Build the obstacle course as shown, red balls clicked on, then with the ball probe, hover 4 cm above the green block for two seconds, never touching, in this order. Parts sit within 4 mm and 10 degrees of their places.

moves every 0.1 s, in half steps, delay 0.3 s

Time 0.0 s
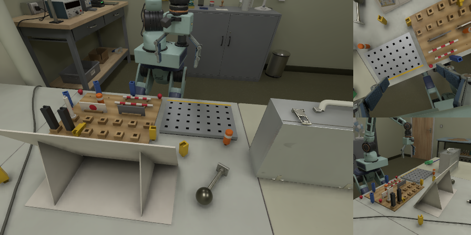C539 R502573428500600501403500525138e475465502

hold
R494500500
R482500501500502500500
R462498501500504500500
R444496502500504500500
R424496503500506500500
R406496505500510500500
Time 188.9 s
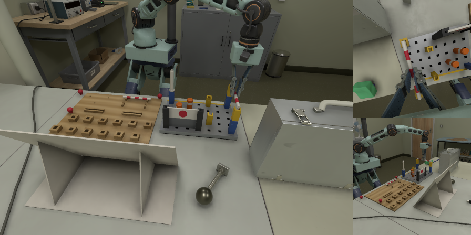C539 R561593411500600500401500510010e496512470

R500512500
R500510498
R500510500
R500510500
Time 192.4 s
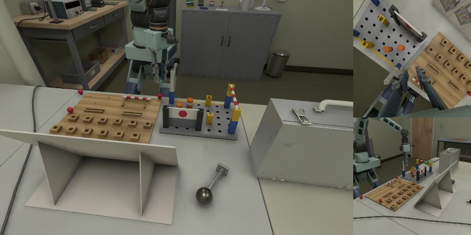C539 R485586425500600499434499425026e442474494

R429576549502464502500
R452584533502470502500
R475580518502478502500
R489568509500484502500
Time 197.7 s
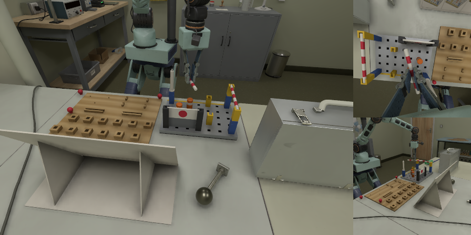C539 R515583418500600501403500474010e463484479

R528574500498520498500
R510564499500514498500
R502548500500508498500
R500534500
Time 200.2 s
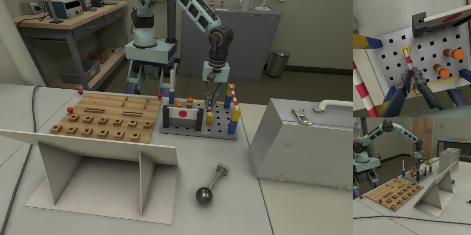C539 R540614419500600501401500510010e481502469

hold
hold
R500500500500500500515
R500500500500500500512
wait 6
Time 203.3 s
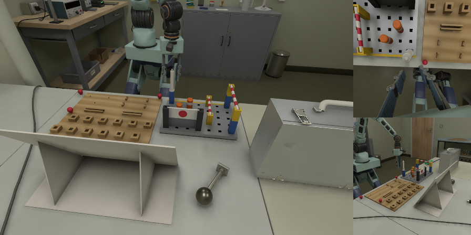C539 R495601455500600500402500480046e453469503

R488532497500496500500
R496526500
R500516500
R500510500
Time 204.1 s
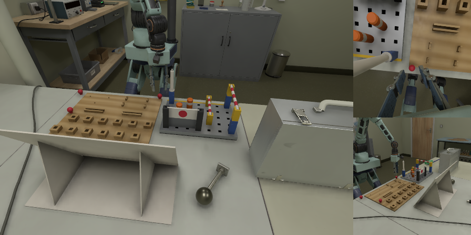C539 R481613453500600500404500473046e449472496

R500518504
R502528504
R500534502
R500534500
R500530500
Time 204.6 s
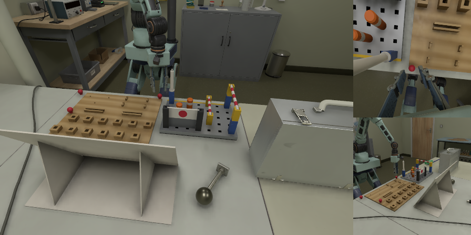C539 R481615453500600500404500473043e449473494

R502520500
R500514500
hold
hold
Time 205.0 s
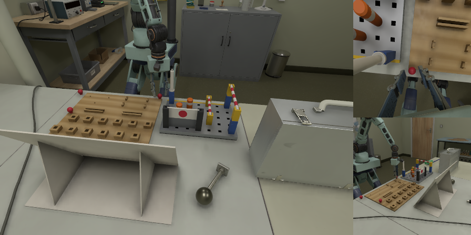C539 R481622454500600500404500473043e451477489

hold
R500500500500500500470
hold
hold
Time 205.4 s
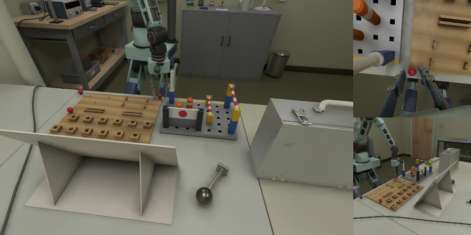C539 R481624454500600500404500473043e452477487

hold
hold
hold
hold
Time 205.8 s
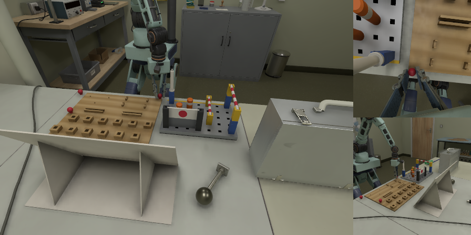C539 R481624454500600500404500473023e452477487

hold
R500490500
R500476500
R500458500
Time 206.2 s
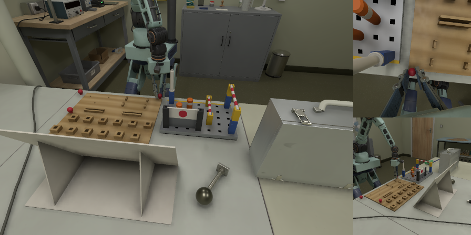C539 R481624454500600500404500473022e452477487

R500442500500498500500
R502422498500496500500
R502408498500494500500
R504400498502492502500
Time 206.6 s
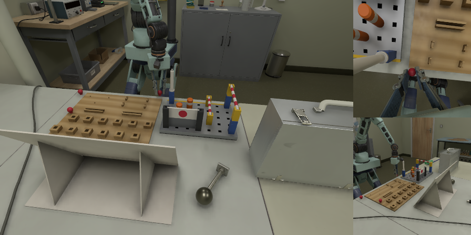C539 R481617454500600500404500473022e450475491

R506400498502492502500
R512398493502492500500
R515398489502492500500
R523406482502492500500
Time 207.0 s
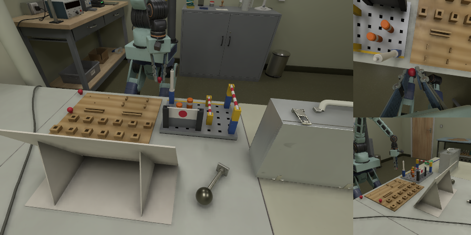C539 R481600453500600499405500469022e449467507

R532418474502492500500
R544448465500494500500
R551480458500494500500
R547500463e488518437
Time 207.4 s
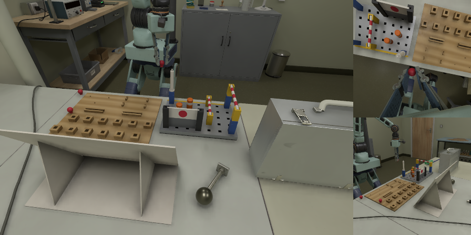C539 R486576450500600500407500463022e452464520

R536506471e491516451
R517512485e498510472
R508516493
R500514498
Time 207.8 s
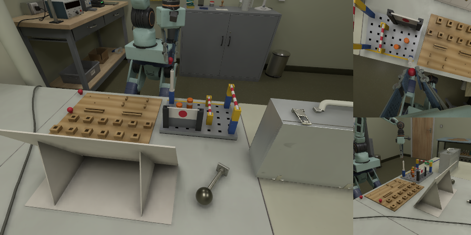C539 R494571443499600501408500460022e451466511

R498508500
hold
R500502500
hold
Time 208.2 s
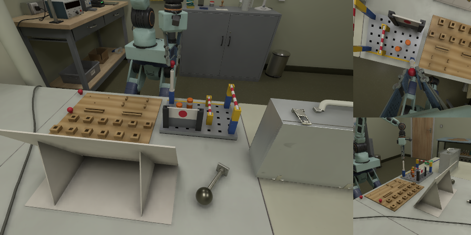C539 R497574441500600500408500460022e451468506

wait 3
R502504496502498500500
R502508494
R500512496
R500510500
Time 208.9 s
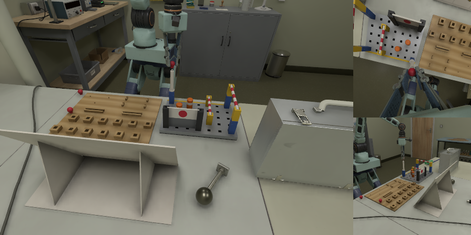C539 R497575441500600500408500460022e451468506

R500510502
R500512500
R500512500
R500512500
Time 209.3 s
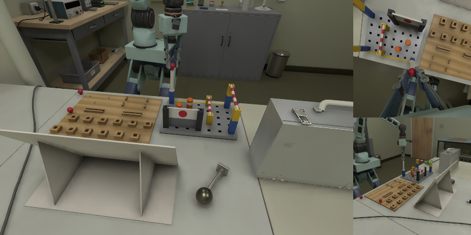C539 R497577440500600501409500459022e450469504

hold
R500500500
hold
hold
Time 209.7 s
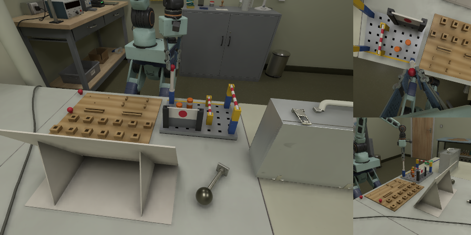C539 R497578440500600500409500459022e450469503

hold
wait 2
R498500498500500500514
R498500498502500500512
hold
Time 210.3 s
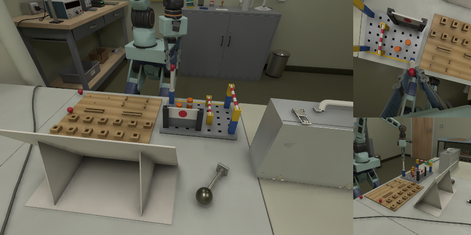C539 R497578440500600501409500459022e450469503

hold
hold
R500490502
R498478502
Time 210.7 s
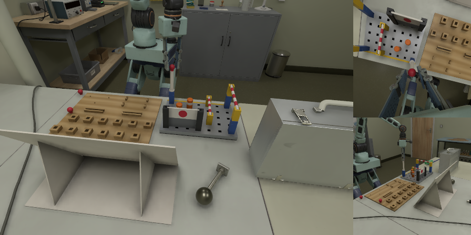C539 R497578440500600502409501459034e450469503

R482464503500504500500
R462458507500508500500
R429464513500516500500
R397478519500524500500
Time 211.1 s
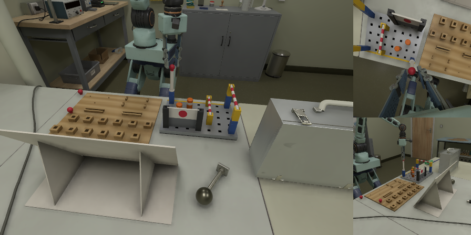C539 R496576440500600502409501459034e450468504

R377488521500532500500
R373494521500538500500
R369498521500542500500
R369498523500544502503
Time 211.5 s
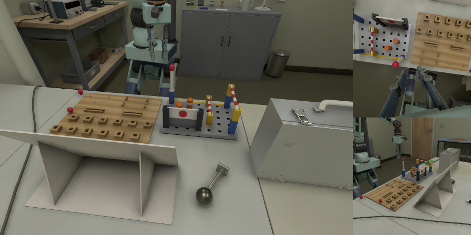C539 R482569443500600501405501470034e450464517

R369498523500548502500
R371500523502550502505
R371502521502552502500
R369502521500552502500
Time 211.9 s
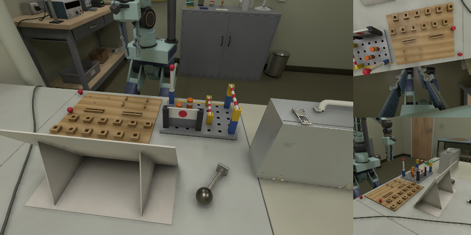C539 R454568447501600500400501500034e452462528

R371502523500552502500
R371504523500552502500
R371516521500552504500
R375530521500550504503
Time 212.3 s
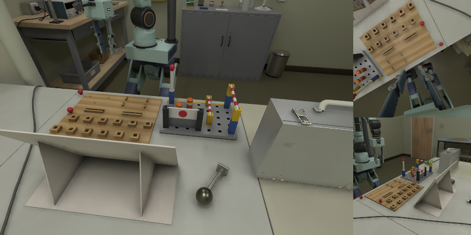C539 R423568453502600500409502542039e449462529

R385550518500548502500
R397570517500546502500e427520465
R413594514500544502500
R433606511500540502500
